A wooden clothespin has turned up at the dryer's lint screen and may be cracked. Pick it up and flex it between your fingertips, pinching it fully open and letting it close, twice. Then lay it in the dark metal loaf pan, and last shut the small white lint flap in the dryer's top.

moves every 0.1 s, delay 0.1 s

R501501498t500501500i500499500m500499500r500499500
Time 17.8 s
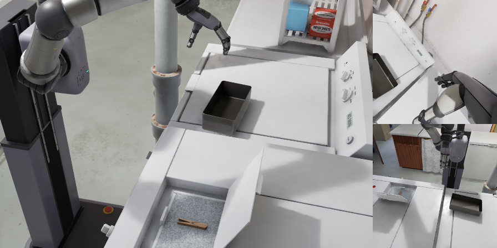C537 R516636516500600500598500478081t513490603i518589604m503590605r489590602e425607490

R501503495500502500500t500509501i500491501m500491500r500491500
R499507491500505500500t500511501i500487501m500488500r500488500
R496513483500509500500t500515501i500486501m500488500r500489500
R495519473500514500500t500513500i500488500m500488500r500488500
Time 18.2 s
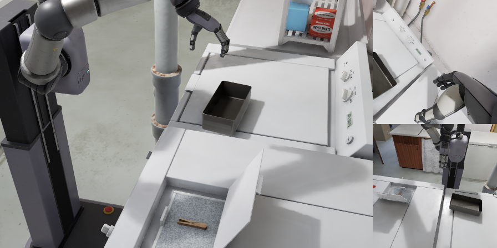C537 R515639513500600500596500473065t513501605i518576606m503579605r490579602e424607489

R494525466500518500500t500512500i500489500m500488500r500488500
R493529461500521500500t500512500i500490500m500488500r500488500
R493531458500522500500t500511500i500490500m500488500r500488500e493504490
R493532457500522500500t500505500i500497500m500499500r500494500
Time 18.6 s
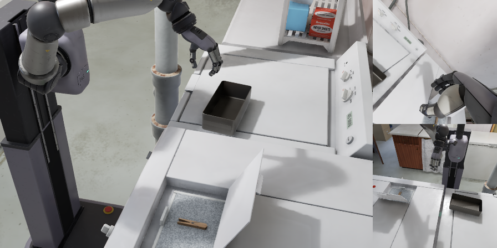C537 R513648500501600500587499451036t513515605i518563606m503564605r490565602e421608486

R493532457500522501500t501517496i500490498m500496499r500495500
R493531458500523500500t500501500i500498500m500499500
R493531458500523500500t501511497i500491498m500494499
R493531458500523500500t500495501i500502500m500497500e502505493
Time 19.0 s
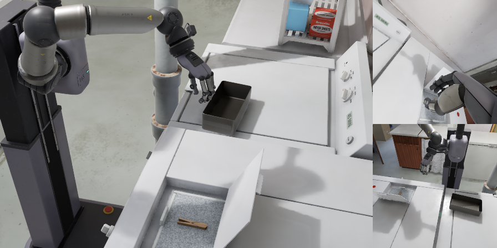C537 R510659485501600500570500428023t513523604i518557605m503561605r490560602e420609484

R492532457500522501500i500502500e505507493
R492532457500522501500i500504501e506508493
R493531457500523500500e508508495
R493531459500523500500e510509495
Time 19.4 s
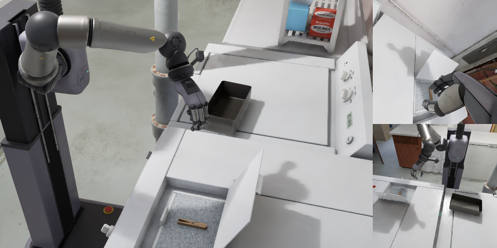C537 R507670470500600501547500412026t513520604i518559605m503559605r490560602e422612482

R493531458499523500500e512511495
R492532458499522500500
R492532458500522500500
R492531458500522500500
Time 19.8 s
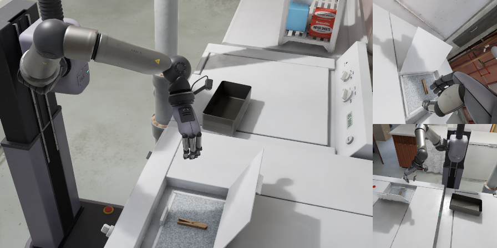C537 R505681455500600500521500402027t513520604i518559605m503559605r490560602e427616480

R493531458500523500500
R493531458500523500500
R493530460500522500500e518524492
R493528463500520500500e516525492
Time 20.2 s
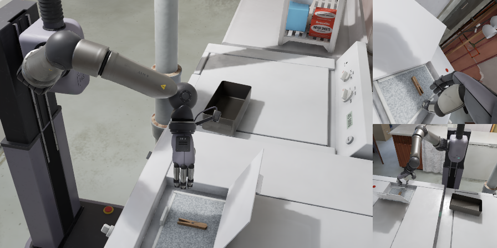C537 R502692441500600501492501400027t513520604i518559605m503559605r490560602e433623478

R494524469499516500500e514522493
R496518477499512500500
R498511486500507500500
hold
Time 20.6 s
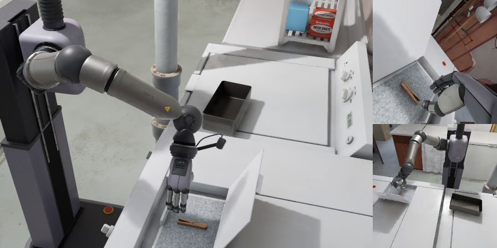C537 R500699432500600500476500403027t513520604i518559605m503559605r490560602e437630476

hold
R501501499
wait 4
R502501499
hold
hold
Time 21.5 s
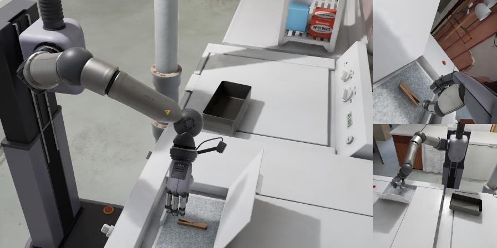C537 R500699431500600500475500403027t513520604i518559605m503559605r490560602e438630476

R502501499
hold
hold
R502507500
R502515500
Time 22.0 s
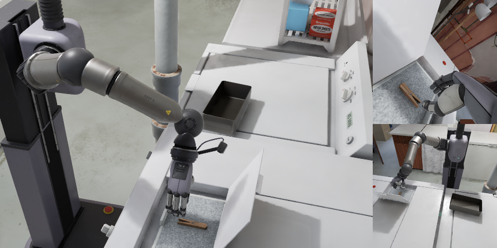C537 R501700431501600500475500403027t513520604i518559605m503559605r490560602e438631476

R502524501499501501500
R502530501
R503529501
R502524500
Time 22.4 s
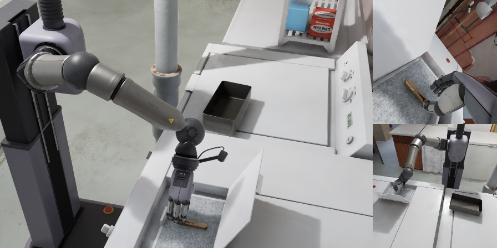C537 R501709431500600499475499403027t513520604i518559605m503559605r490560602e441635476

R501518500
R501513500
R501508500
hold
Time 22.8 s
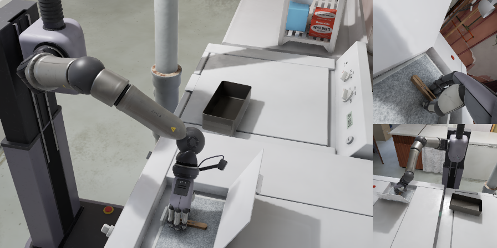C537 R501714432500600499475499403027t513520604i518559605m503559605r490560602e443637477

hold
Rt500503500i500496500m500496500r500495500
Ri500495500
Rt500504500m500496500r500494500
Ri500495500m500496500r500494500
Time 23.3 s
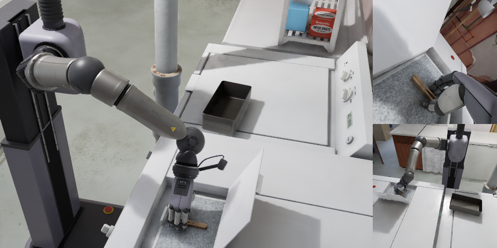C537 R501714432500600499474499403022t513522604i518557605m503556605r490555602e443637477

Rt500503501i500494500m500496501r500494500
Rt500503500m500496500r500494500
Rt500504500i500493499m500495500r500494500
Rt500505500i500493500m500494500r500494500
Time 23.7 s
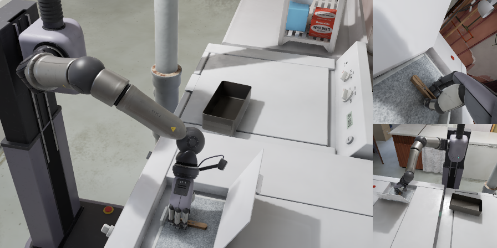C537 R501714432500600499475499403014t513525604i518552606m503551605r490548603e443637477

Rm500495500r500494500
Rt500501499i500499499m500500499r500498500
R500503499t500504498i500498498m500500499
R500499499
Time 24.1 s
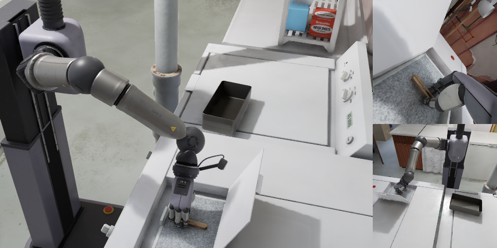C537 R501713432500600499475499403011t513525605i518549606m503549605r489543603e443637477

R500491499t500506499i500497499m500497499r500499500e495496497
R501478499
R501469499
R501469499
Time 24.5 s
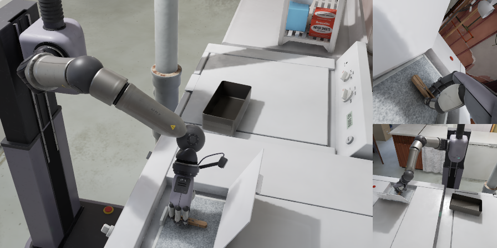C537 R501709432500600499475499403011t513526604i518549605m503548605r489543603e441634476

R501475499
R501485499
R501493499
hold
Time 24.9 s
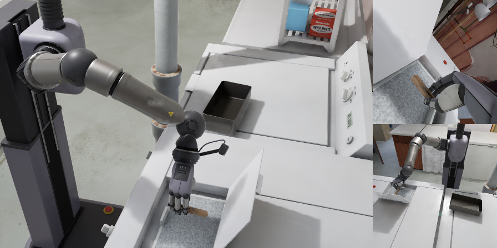C537 R501700432500600499475499403010t513526605i518549605m503548605r489542603e439631477

hold
R501501500
Rt501509498i499495499
Rt502518494i499490497m500495498
Rt503527488i499484493m501491496
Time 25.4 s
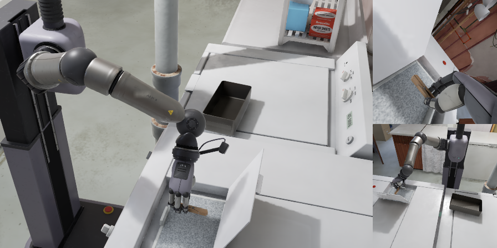C537 R501700432500600499475499403010t513527605i518549606m503549605r489542603e439631477

Rt504530486i499482492m501490496
Ri498482492m501490496
Rt504525488
Rt503518492i497486494m500492496
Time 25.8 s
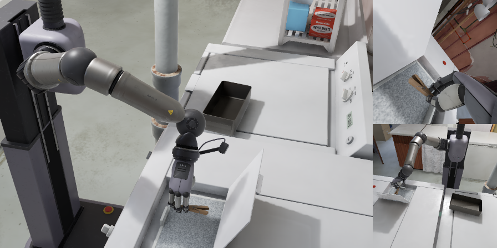C537 R501700432500600499475499403003t512532603i521546605m504547606r489542603e439631477

Rt504517493i495489495
Rt505517493
Rt506518493
Rt505515494i499490496m500495497
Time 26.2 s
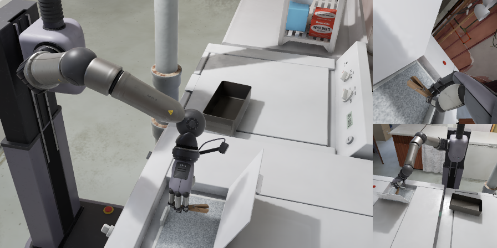C537 R501700432500600499475499403003t512531603i518546605m504547605r489542603e439631477

Rt504510496i500493497m500497498
Rt503507498i500495498m500498499
Rt502504499i500496498m500499500
Rt501504499i499496499
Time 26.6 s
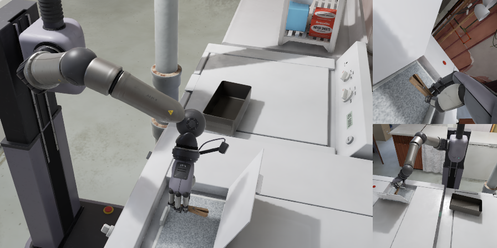C537 R501700432500600499475499403007t514528604i518549606m504547605r489542603e439631477

Rt500505499
Rm500498499
Rt500505499i500496499
hold
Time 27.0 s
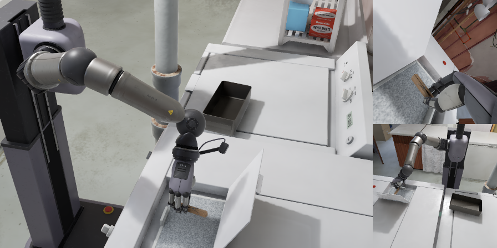C537 R501700432500600499475499403010t514526605i517549606m504548605r489542603e439631477

Rt500505499i500497499m500499500
Rt500504499
Rt499504499
Rt500507498m500498499
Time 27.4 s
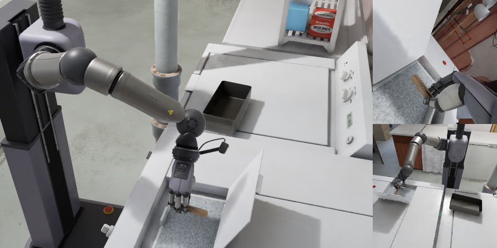C537 R501700432500600499475499403011t514526605i518549606m504548606r489542603e439631477

Rt501515495i499492497m500496498
Rt502524491i499487495m500493497
Rt503529487i499483492m500491495
Ri499482492m500491496
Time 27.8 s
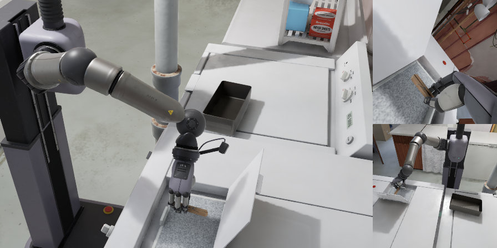C537 R501700432500600499475499403005t513531604i517548606m503547605r489542603e439631477

Ri499481492m501491496r500498500
Rt502517493i498486494m501493497
hold
hold
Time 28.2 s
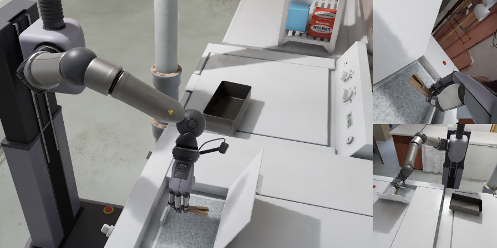C537 R501700432500600499475499403003t512532604i517547606m504546605r489541603e439631477

Rt502512496i500490496m500495498
Rt502508497i500492497m500496498
Rt502506498i500494498m500497499
Rt501504499i500495498m500498499
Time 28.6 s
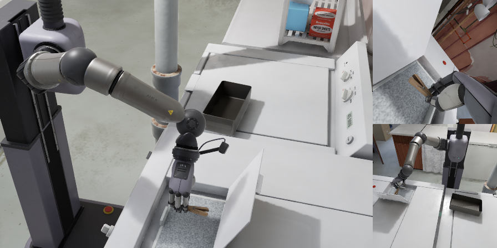C537 R501700432500600499475499403005t513530604i518547605m504546605r489541603e439631477

Rt501505499i500496499
Rt500506499i500496499m500498499
hold
Rt500507498i499496499
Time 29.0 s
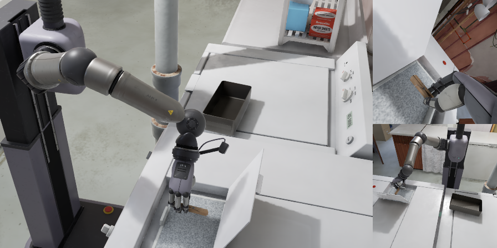C537 R501700432500600499475499403010t513526605i518548606m504548606r489540603e439631477

Rt500506498i499497499
Rm500498499
Rt500505499
R501501501
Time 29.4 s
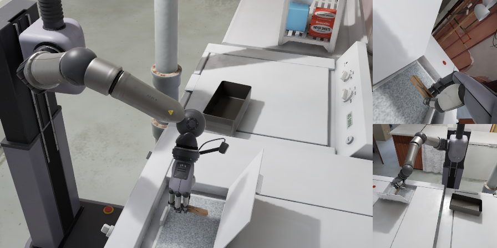C537 R501700432500600499475499403010t513525605i518548606m504548606r489541603e439631477

R503501507500498500500i500497499
R506500516501497500500t500505499
R511498530501494500500
R514498543501493500500e502489511
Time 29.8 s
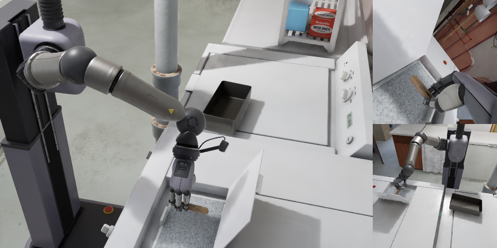C537 R502700435500600500477500403011t513525605i518548606m504548606r489541603e439629478

R517497553501491500500e504488514
R518497558502490501500t499505499e506488517
R519497560502489501500e509488520
R519498562502489501500e510490521
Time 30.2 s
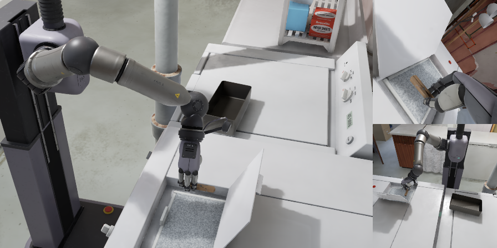C537 R508699455500600501488501401011t513525605i518548606m504548606r489540603e441624484

R519497562502489500500i500498499e511492522
R519497561502490500500t500505499e512494523
R519497561502490500500e513495525
R519497561502489500500e514497526
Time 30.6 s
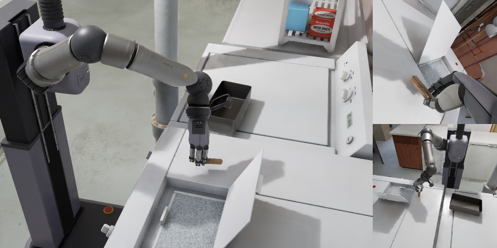C537 R514698477499600503501503400011t512525605i518548606m504548606r489540603e446622493

R519498561502489500500e514499527
R519498561502489500500e514501527
R519497561502489500500e515503529
R519497561502489500500e515505530
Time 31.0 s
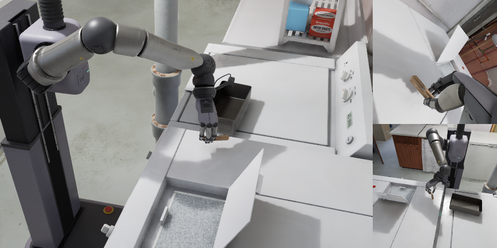C537 R520696500498600504515505401011t512525605i518548606m504548606r489540603e450622503

R519497560501489500500e515507531
R519498560502490500500e515509532
R519497560502490500500e514511534
R518497561502489500500e513513535
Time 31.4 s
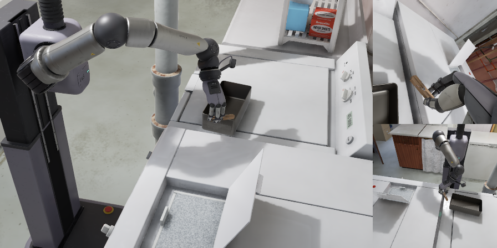C537 R526695522497600506528506404011t512525605i518548606m504548606r489540603e456625515

R518497561502489500500e512516537
R518499560502489500500e512520538
R518510555502490500500e513527538
R515523548501492500500e512533535
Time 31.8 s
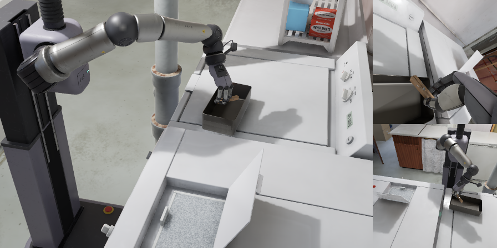C537 R532694545496600507541508409011t512525605i518548606m504548606r489540603e460632528

R510540533501494500500
R506549517
R503546505
R501537500
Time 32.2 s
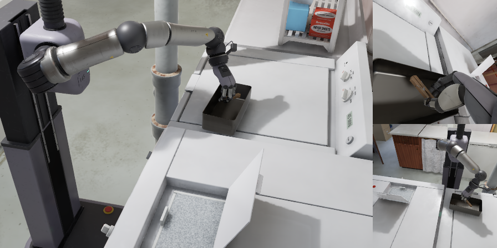C537 R535708556495600508546509412011t512525605i518548606m504548606r489540603e463643536

R501525500
R501517500e503512500
R501509499e503508498
hold
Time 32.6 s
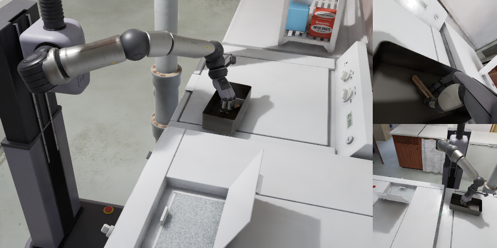C537 R535717557495600508546509412011t512525605i518548606m504548606r489540603e464648536

R500501498
hold
R500501499
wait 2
Rt500502500i500499500m500499500
